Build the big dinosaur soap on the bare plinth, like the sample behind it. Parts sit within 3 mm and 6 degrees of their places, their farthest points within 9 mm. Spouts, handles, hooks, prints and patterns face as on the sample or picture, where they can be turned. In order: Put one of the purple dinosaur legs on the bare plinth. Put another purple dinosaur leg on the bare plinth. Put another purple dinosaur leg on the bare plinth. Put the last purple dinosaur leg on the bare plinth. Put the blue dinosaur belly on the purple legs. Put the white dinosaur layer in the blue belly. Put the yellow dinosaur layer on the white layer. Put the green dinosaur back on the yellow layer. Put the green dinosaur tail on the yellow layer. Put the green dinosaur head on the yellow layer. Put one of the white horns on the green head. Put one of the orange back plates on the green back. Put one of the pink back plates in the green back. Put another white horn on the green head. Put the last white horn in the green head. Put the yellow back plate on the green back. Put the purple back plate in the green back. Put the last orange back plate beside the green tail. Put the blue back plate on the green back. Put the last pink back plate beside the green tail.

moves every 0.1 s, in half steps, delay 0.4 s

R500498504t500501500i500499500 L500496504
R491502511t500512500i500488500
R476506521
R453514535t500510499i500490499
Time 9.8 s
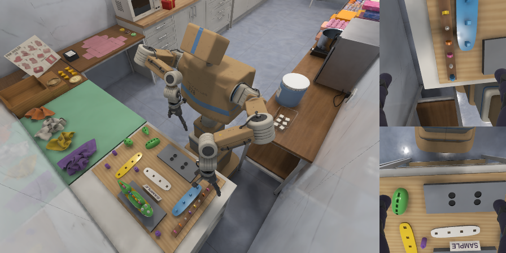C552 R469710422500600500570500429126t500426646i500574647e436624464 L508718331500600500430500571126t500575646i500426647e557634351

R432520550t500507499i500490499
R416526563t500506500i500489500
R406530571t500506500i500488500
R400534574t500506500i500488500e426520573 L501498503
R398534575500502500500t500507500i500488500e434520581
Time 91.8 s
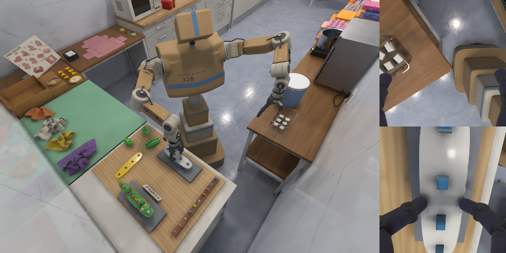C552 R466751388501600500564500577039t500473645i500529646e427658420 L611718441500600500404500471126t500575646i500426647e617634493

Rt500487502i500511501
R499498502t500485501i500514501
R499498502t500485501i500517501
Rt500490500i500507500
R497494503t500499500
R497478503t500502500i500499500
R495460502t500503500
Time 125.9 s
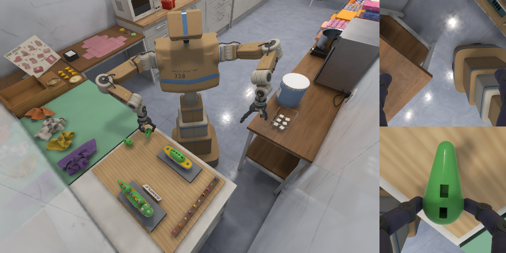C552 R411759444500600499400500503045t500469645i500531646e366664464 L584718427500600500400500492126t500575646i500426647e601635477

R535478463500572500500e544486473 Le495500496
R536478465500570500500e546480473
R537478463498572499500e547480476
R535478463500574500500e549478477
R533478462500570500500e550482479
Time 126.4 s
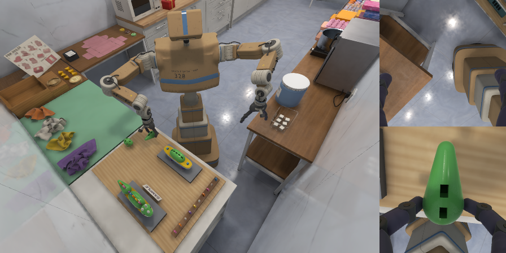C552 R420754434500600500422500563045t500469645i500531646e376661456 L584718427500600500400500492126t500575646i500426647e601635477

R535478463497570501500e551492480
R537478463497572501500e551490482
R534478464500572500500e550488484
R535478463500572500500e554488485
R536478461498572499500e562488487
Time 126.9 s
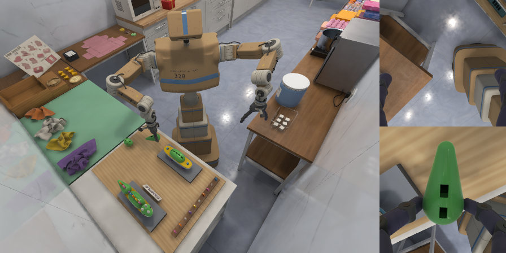C552 R429749423500600500476500597045t500469645i500531646e388656450 L584718427500600500400500492126t500575646i500426647e601634477

R540478456498568499500
R546476452498564499500
R545482454500548500500e590498492
R540488460500526500500
R527494472498510499500
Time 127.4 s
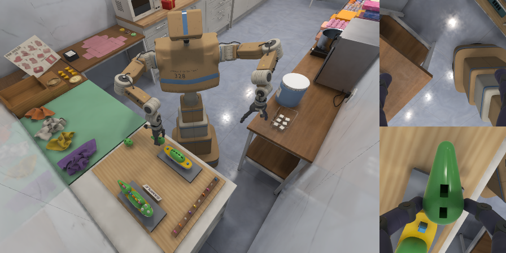C552 R439744413499600500539500592045t500469645i500531646e401653446 L584718427500600500400500492126t500575646i500426647e601634477

R512502488
R502502496
R497500501
hold
hold
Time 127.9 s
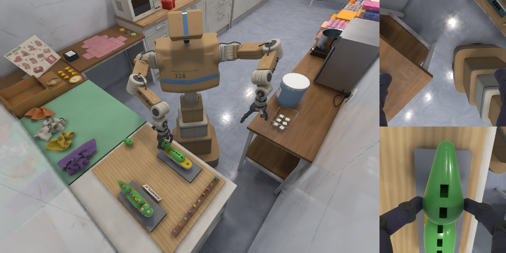C552 R449741402500600501565500576045t500469645i500531646e419653444 L584718427500600500400500492126t500575646i500426647e601634477

hold
hold
R496498505500502500500
R492498508
hold
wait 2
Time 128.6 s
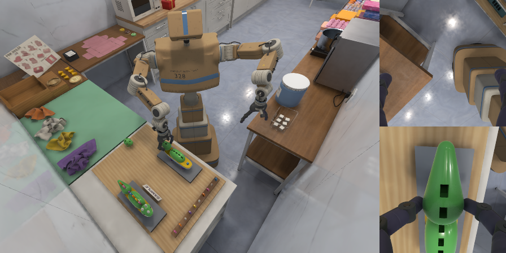C552 R449742401500600500565500576045t500469645i500531646e420654444 L584718427500600500400500492126t500575646i500426647e601634478

R498498504
R498502504501500503500
R498506504503500503500
R498508504503500503500
R498508504503500503500
R498506504
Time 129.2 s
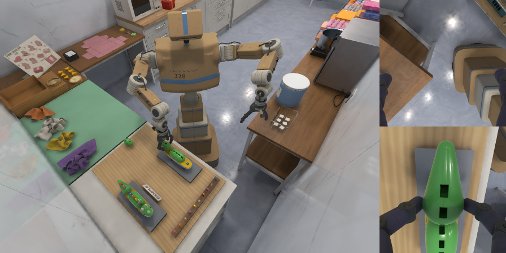C552 R449742402500600500565500576045t500469645i500531646e419654444 L584718427500600500400500492126t500575646i500426647e601634478

R497506503
R496508505
R496510505
R498510506
R498514506
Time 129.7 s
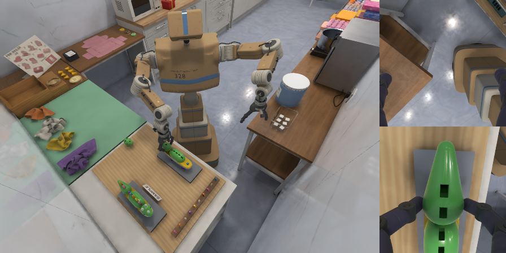C552 R449745402497600503565500576045t500469645i500531646e424656444 L584718427500600500400500492126t500575646i500426647e601634477

R498514504
R498512504
R498508504
hold
R498496504
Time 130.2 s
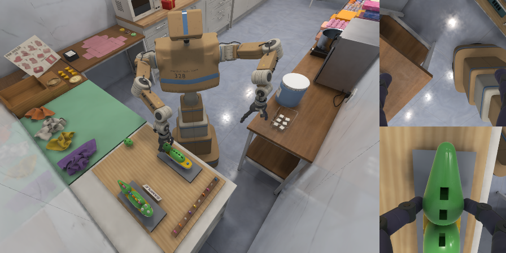C552 R449747402497600503565500576044t500469645i500531646e424658444 L584718427500600500400500492126t500575646i500426647e601634477

hold
hold
R498498506
hold
hold
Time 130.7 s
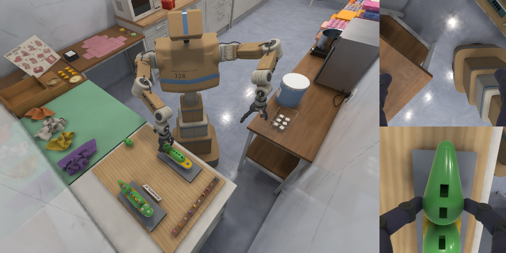C552 R449748402497600503565500576045t500469645i500531646e425658444 L584718427500600500400500492126t500575646i500426647e601635477

Rt500517495i500474492
Rt500503499i500495499
Rt500498500i500502500
Rt500497500i500503500
Rt500493500i500507500
Rt500492500i500508500
R496498505i500506500
Rt500498500i500502500
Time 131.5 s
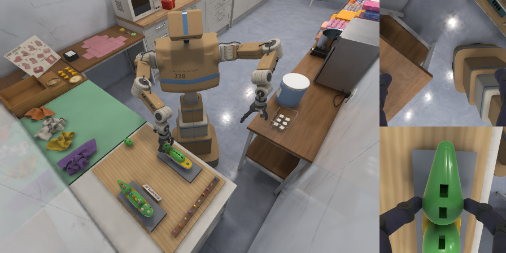C552 R449748402497600503565500576049t500467645i500533646e424658444 L584718427500600500400500492126t500575646i500426647e601634477

hold
Rt500500501
R496492505
R496476505
R491460507
R475450513500498500500
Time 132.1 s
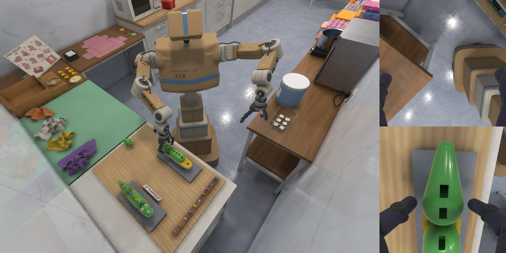C552 R449748402497600503565500576064t500459645i500540646e424658444 L584718427500600500400500492126t500575646i500426647e601634478

R450452521500496500500
R421466530501490498500
R400484537501486498500
R391500539501484498500
R388510540501482498500
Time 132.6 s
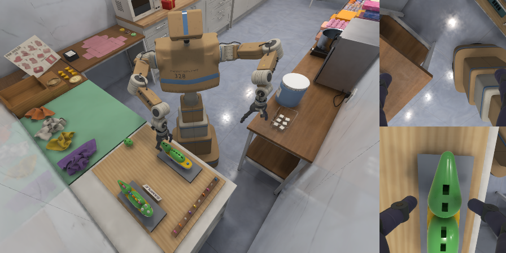C552 R446740403497600502564500577064t500459646i500540646e420653444 L584718427500600500400500492126t500575646i500426647e601634477

R387514542501482498500
R387514542498482499500e406500543
R388514540498482499500e416502547
R387514542501480498500e423506550
R387514542501480498500e428508555
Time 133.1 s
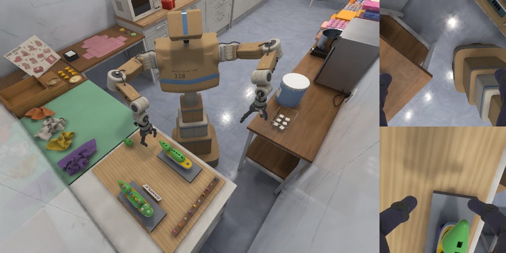C552 R420739412498600502553499585064t500459646i500540646e393648449 L584718427500600500400500492126t500575646i500426647e601634477

R391518539500482500500
R396524537498486499500
R413530533500490500500e454532544
R435534525499494502500e471534527
R459532515e486530512
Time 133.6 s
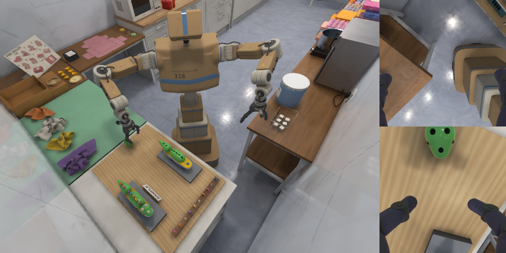C552 R390743422500600501538499592064t500459646i500540646e369649463 L584718427500600500400500492126t500575646i500426647e601635477

R482524508e495522502
R496514505e502516496
hold
R501498503500500500500
hold
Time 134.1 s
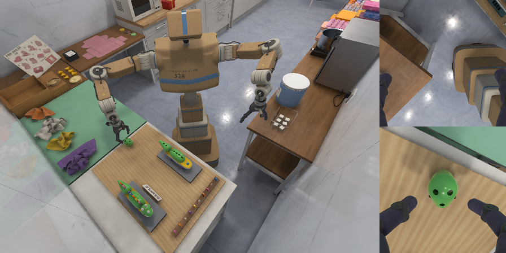C552 R372752428500600500532500595064t500459646i500540646e358656474 L584718427500600500400500492126t500575646i500426647e601635477

R501496503
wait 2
R504496500
R506494500
R506496500
R504496502
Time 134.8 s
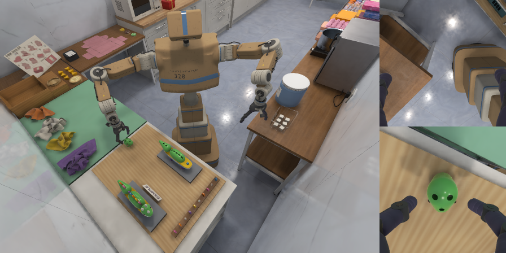C552 R372753428500600500532500595064t500459646i500540646e357658474 L584718427500600500400500492126t500575646i500426647e601635477

hold
hold
R501510503
R500524504
R498530504
R499530502498498499500
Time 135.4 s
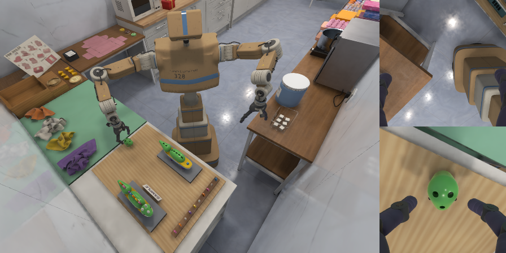C552 R373753428500600500532500595064t500459646i500540646e358658474 L584718427500600500400500492126t500575646i500426647e601635477

R500530504
R500526504
R501518503
R501512503499500502500
R502504501
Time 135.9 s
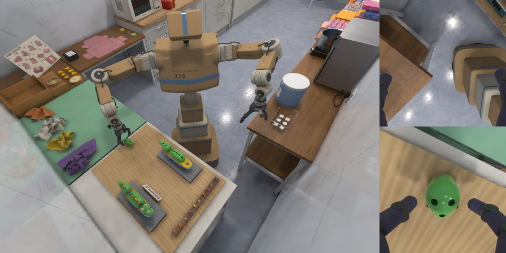C552 R372759428500600500531500595064t500459646i500540646e358661472 L584718427500600500400500492126t500575646i500426647e601635477

hold
hold
Rt500505500i500495501
hold
Rt500505500i500495500
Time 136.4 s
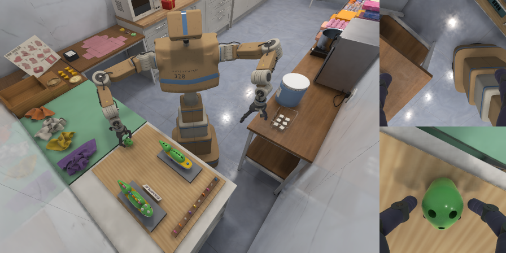C552 R372764428500600500531500595064t500459646i500540646e359664471 L584718427500600500400500492126t500575646i500426647e601635477

Rt500505500i500495500
Rt500505500i500495500
Rt500506500i500495500
Rt500501500i500499500
Rt500511497i500484496
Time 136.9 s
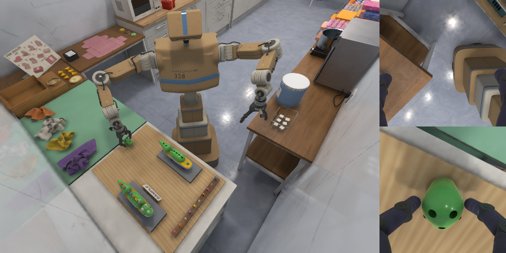C552 R372764428500600500531500595054t500464646i500535647e359664471 L584718427500600500400500492126t500575646i500426647e601635477

Rt500521493i500469489
Rt500528490i500459483
hold
Rt500528490i500459483
hold
hold
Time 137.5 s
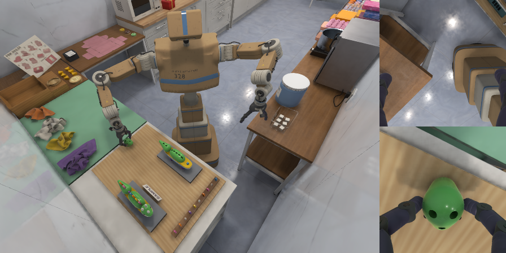C552 R372764428500600500531500595045t500469646i500531646e359664471 L584718427500600500400500492126t500575646i500426647e601635477

R501488503
R501482503
R501478503
R503478503
R501482503
R501490503
hold
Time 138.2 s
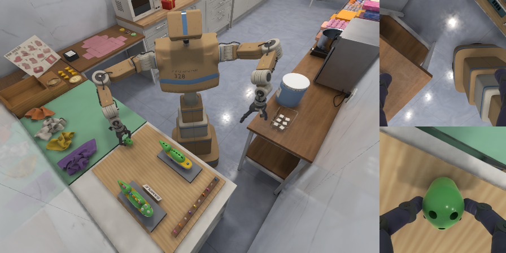C552 R372763428500600500531500595044t500470646i500531646e359663472 L584718427500600500400500492126t500575646i500426647e601635477

hold
B502501504
B506503517
B513505534
B519508550
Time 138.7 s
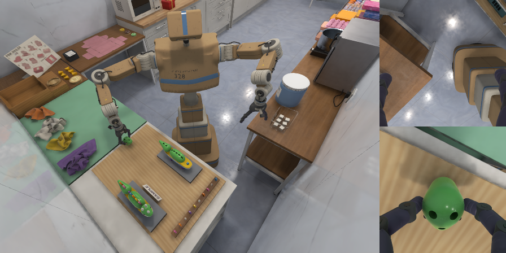C552 R372760428500600500531500595044t500470646i500531646e358662473 L584718427500600500400500492126t500575646i500426647e601635477

B523511560
B525512566
B525511565
B522510558
B517508546
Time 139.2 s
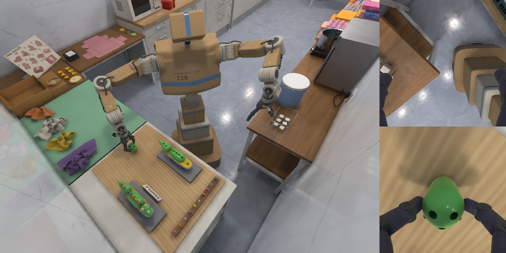C552 R387760410500600500520500598044t500470646i500531646e366662456 L597718433500600500402500481126t500575646i500426647e607635483

B511505529
B506502513
B507499514
B512496528
B520494545
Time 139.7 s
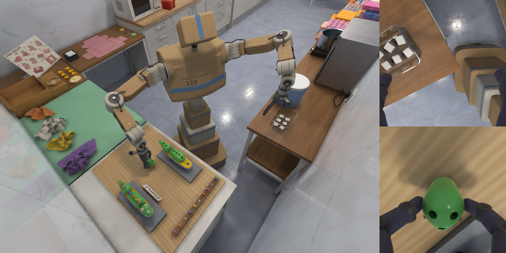C552 R420760382500600500500500600044t500470646i500531646e391662422 L621718447500600500408500462126t500575646i500426647e621635500

B526494557
B530493565
B530493566
B528494561
B523495551
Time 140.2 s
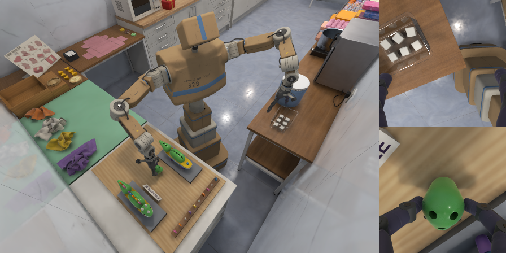C552 R435760368500600499490501599044t500470646i500531646e402662406 L628717454500600500412500452126t500575646i500426647e623635505

B516496536
B508498518
hold
hold
hold
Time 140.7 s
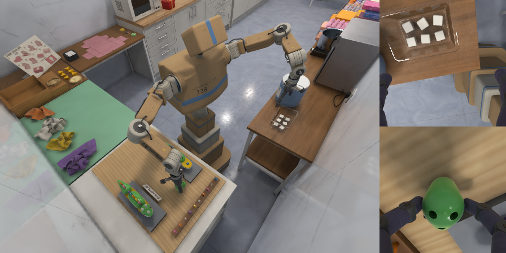C552 R471760344500600500469500595044t500470646i500531646e431662374 L641718469500600500424500435126t500575646i500426647e625635519

hold
R503482508500504500500
R504464517500512500500
R506448533500530500500
R512440548500548500500
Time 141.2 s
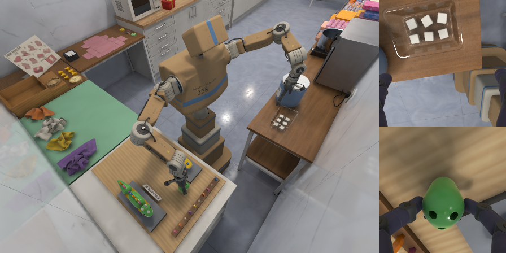C552 R474760343500600499467500594044t500470646i500531646e435662370 L642718471500600500426500433126t500575646i500426647e625635521

R514438556500562500500
R517438559500568500500
R518440561502572501500e501468503
R517444563502570501500e510460502
R518448566502568501500e510458502
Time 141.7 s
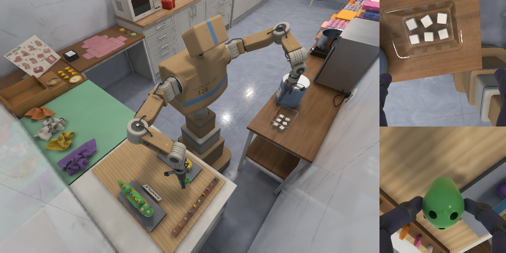C552 R476750350500600499492501600044t500470646i500531646e432659371 L642718471500600500426500433126t500575646i500426647e625635521

R516456565502560501500e514464502
R513472557502542501500e517468501
R511490546503524499500e520482499
R507504529
R503510514
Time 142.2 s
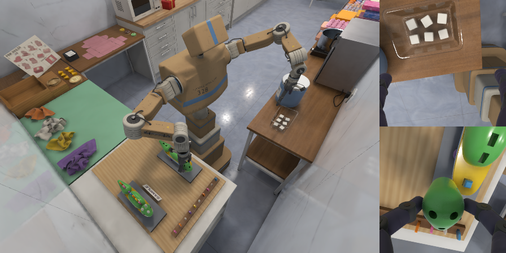C552 R480736366500600499552501586044t500470646i500531646e430651372 L642718471500600500426500433126t500575646i500426647e625635521

R500506504502500501500
R499500502
hold
hold
R498498504498498499500
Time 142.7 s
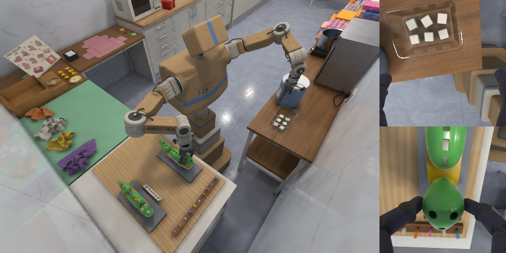C552 R482736373500600500564500576044t500470646i500531646e433648372 L642718471500600500426500433126t500575646i500426647e625635521

R498502504499496497500
R498506504497496497500
R498506504
R498506504
R498508504
R498508504
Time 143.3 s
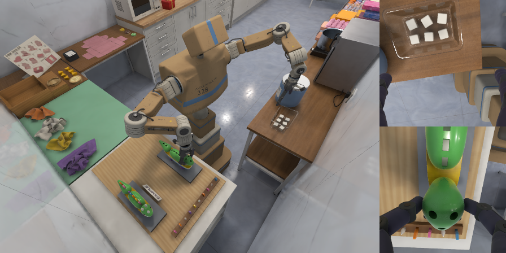C552 R482736374500600500563500577044t500470646i500531646e433648372 L642718471500600500426500433126t500575646i500426647e625635521

R499508502
R499508502
R497510503
R497512503
R498514504
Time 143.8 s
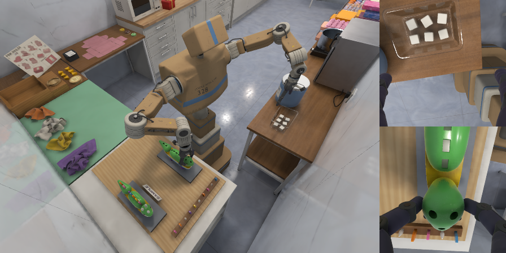C552 R482739374501600499563500578044t500470646i500531646e432650372 L642718471500600500426500433126t500575646i500426647e625635521

R499512502
hold
R497496503
hold
hold
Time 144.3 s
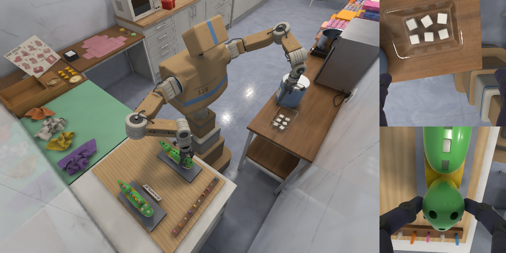C552 R482741374501600498563500578044t500470645i500531646e433651372 L642718471500600500426500433126t500575646i500426647e625635521

hold
hold
hold
Rt500515496i500476493
Rt500501500i500497500
